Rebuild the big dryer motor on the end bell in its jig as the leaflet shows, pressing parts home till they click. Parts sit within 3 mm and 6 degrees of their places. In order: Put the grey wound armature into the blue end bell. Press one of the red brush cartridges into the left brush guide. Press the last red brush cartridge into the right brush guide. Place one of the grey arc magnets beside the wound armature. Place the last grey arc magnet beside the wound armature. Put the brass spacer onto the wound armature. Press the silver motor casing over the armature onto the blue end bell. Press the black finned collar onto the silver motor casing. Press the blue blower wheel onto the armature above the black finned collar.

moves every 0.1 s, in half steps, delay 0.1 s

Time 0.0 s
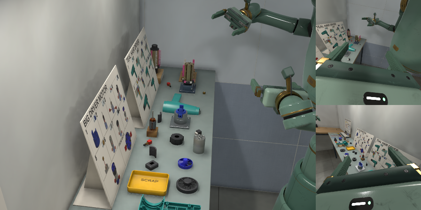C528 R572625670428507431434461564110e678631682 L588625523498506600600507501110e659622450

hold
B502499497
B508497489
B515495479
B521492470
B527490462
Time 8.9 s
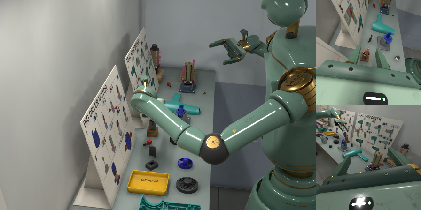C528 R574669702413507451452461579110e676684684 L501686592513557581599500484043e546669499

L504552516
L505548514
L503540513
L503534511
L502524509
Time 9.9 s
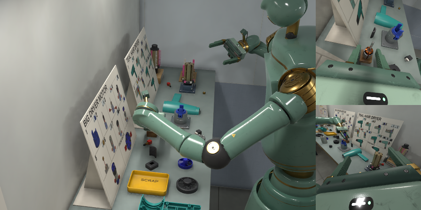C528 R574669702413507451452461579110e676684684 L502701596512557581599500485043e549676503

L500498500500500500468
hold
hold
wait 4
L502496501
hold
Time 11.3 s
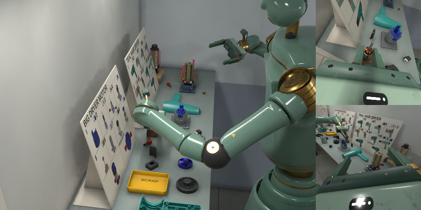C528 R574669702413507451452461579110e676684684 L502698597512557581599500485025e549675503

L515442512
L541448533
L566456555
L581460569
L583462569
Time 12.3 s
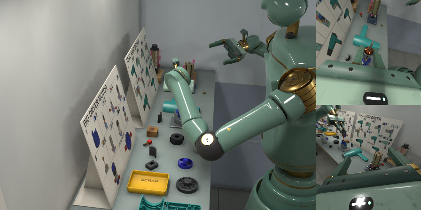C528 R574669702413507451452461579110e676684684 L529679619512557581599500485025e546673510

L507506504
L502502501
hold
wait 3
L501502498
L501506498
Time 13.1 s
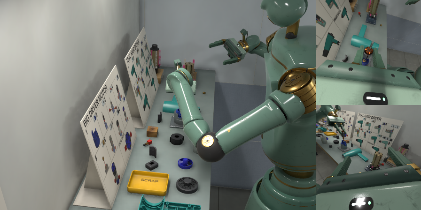C528 R574669702413507451452461579110e676684684 L531680620512557581599500485025e546675512

L501510498
L501510498
L501510498
L501510498
L501510498
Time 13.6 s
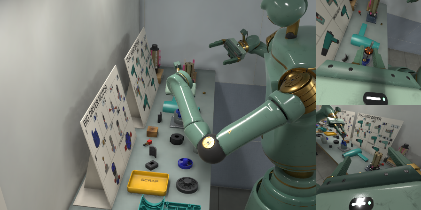C528 R574669702413507451452461579110e676684684 L531683620512557581599500485025e547677511

L501510498
L501510498
L501510498
L502510501
L502510501
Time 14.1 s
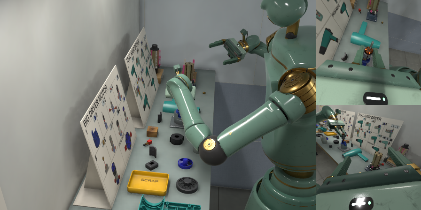C528 R574669702413507451452461579110e676684684 L530686620512557581599500485025e548678511

L502510501
L501510498
L501510498
L501510498
L500510500
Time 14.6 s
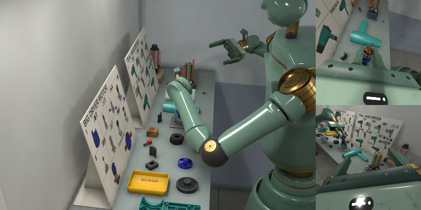C528 R574669702413507451452461579110e676684684 L531689620512557581599500485025e549679511

L500512500
L502510501
L502510499
L501510498
L501512498
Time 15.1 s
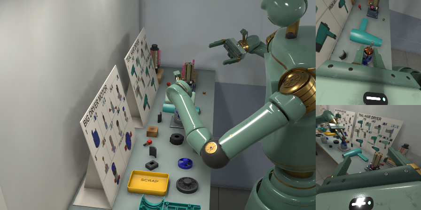C528 R574669702413507451452461579110e676684684 L531692620512557581599500485025e550681510

L501512498
L501510498
L500498500500500500500
hold
hold
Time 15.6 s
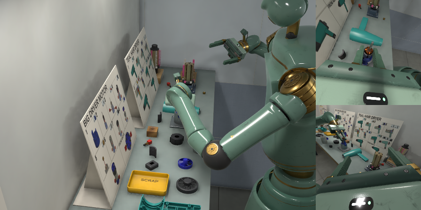C528 R574669702413507451452461579110e676684684 L531693620512556582599500485025e551681510

hold
hold
hold
L501500498500500500515
L501500498500502500511
L501498498
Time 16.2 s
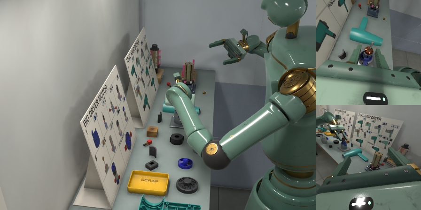C528 R574669702413507451452461579110e676684684 L531693620512557582599500485040e551681510

L498484485
L497466466
L492456450
L489454447500498500500
L486468457499490498500
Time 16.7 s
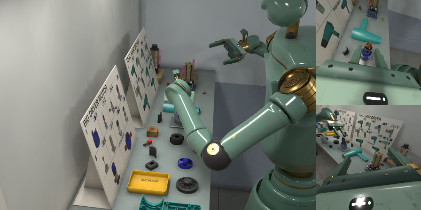C528 R574669702413507451452461579110e676684684 L529687612512557581599500485036e550678505

L485484471497478495500
L484498481497470495500
L483502485498466493500
L485504488498464493500
L484506490498462493503
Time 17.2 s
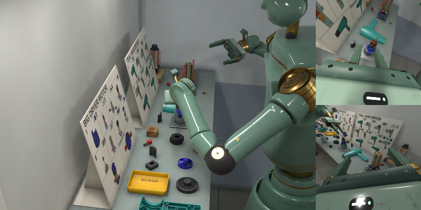C528 R574669702413507451452461579110e676684684 L525684606496558581600495508036e552677498

L482508489497462495500
L483510487496462493500
L483510487496464493496
L483510487498464493495
L483510487497462495500
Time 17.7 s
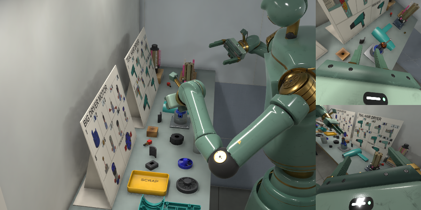C528 R574669702413507451452461579110e676684684 L520686603474562574591490540034e554680497

L483510487495462495500
L485510488496464493500e488488507
L486510490496464493500e458430487
L486508490497464495500e430360475
L485508488497464495500e423314486
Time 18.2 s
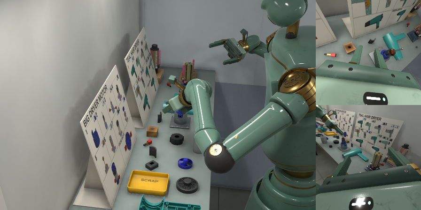C528 R574669702413507451452461579110e676684684 L516689600455566560572487568034e551676498

L484510483498464491500e436302516
L485510479496464491503e456322542
L483512477496462491500e474372551
L483512479496462491496e486432546
L486512482496462491500e489472541
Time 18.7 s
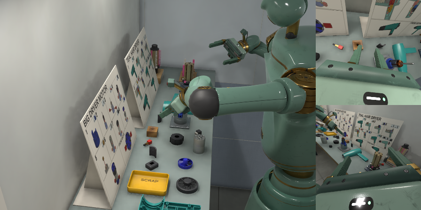C528 R574669702413507451452461579110e676684684 L511693596442570542546486588037e537633503

L488510482496462493500
L488510484496462493500
L488510484496462493500
L490512485496464493500e494488538
L490510485496464493503e497478545
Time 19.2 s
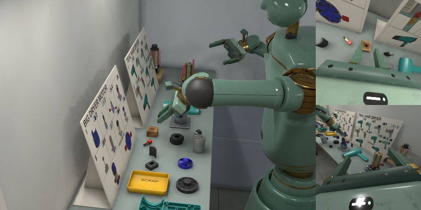C528 R574669702413507451452461579110e676684684 L508696591437575519513487598033e535630513

L490510485496464493500e498474547
L490510483498462493495e499476543
L490510483498462493500e499484541
L490510483496464493500
L492510483496464493500
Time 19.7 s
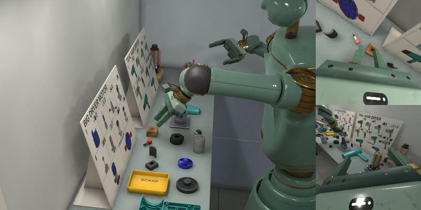C528 R574669702413507451452461579110e676684684 L505699587439579495479490597031e534624523

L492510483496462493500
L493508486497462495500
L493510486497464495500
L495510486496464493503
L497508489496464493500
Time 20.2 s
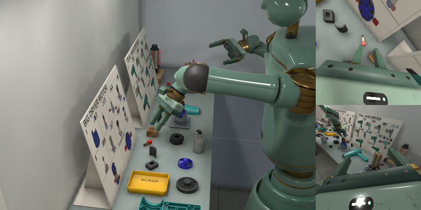C528 R574669702413507451452461579110e676684684 L502701583449582474448495585031e534626531

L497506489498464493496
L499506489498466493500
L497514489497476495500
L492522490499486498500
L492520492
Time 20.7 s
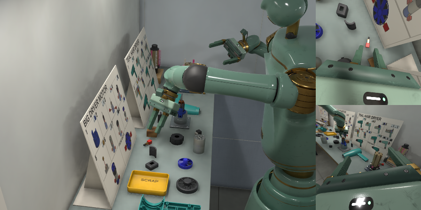C528 R574669702413507451452461579110e676684684 L502704581463584459426501568030e535630537

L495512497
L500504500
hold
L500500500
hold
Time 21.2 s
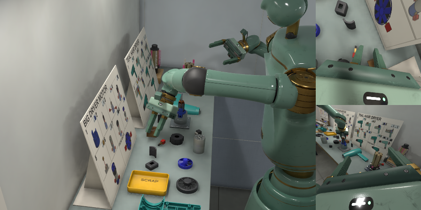C528 R574669702413507451452461579110e676684684 L501707580464584459425501567030e535632538

hold
hold
L511498499505506495500
L519496499511512488500
L526496496515516481500
L530496497518520478500
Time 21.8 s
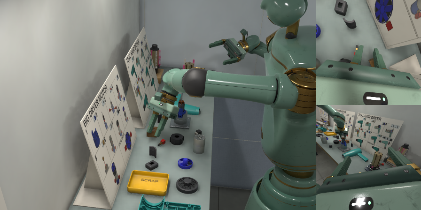C528 R574669702413507451452461579110e676684684 L502707580465586464428501570030e534632534

L533496498521522476500
L531494500520522478500
L527496499518520478500
L523500500515516481500
L519506499512512487500
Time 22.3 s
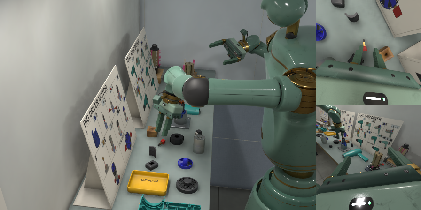C528 R574669702413507451452461579110e676684684 L510706580479596484443501582030e534633520

L517512498508506492500
L511512499
L504508499501500498500
hold
hold
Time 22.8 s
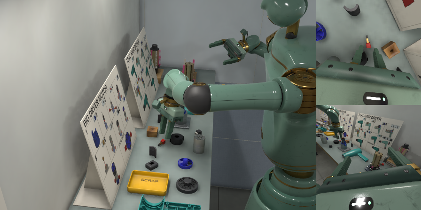C528 R574669702413507451452461579110e676684684 L513708579485598491448500585030e534636515

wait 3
L501502498
L501506498
L501510498
L501512498500498500500
L499512498
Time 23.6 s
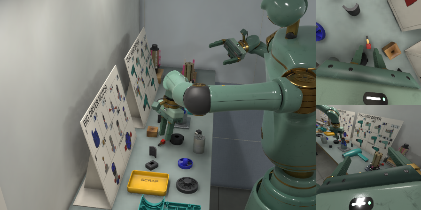C528 R574669702413507451452461579110e676684684 L513710579485598491447500585030e534637515

L499512498500498500500
L501510498
L501510498
L500510500
L500510500
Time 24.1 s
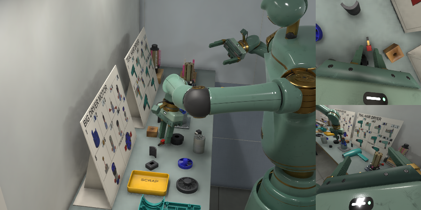C528 R574669702413507451452461579110e676684684 L513713579485598491446500584030e534639515

L500510500
L500510500
L502510501
L502508501
L500500500
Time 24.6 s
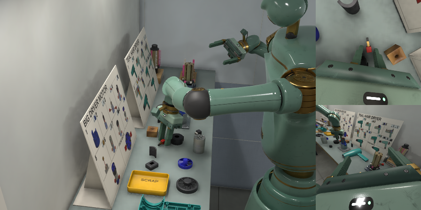C528 R574669702413507451452461579110e676684684 L513715579485598491446500584030e535640516

hold
hold
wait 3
L502500499500500500470
hold
hold
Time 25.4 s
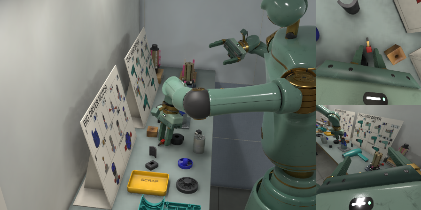C528 R574669702413507451452461579110e676684684 L513715579485598491446500584017e534640516

hold
hold
hold
L501476502
L503456505500502500500
L505458505500512500500
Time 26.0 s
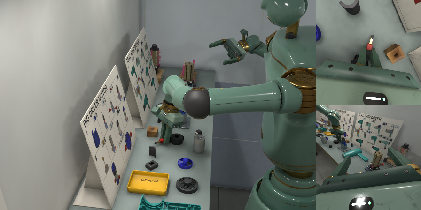C528 R574669702413507451452461579110e676684684 L513712579485598491447500585013e534639516

L507478506500524500500
L507492506500534500500
L505494505500538500500
L504494507500538500500
L506494508500538500500
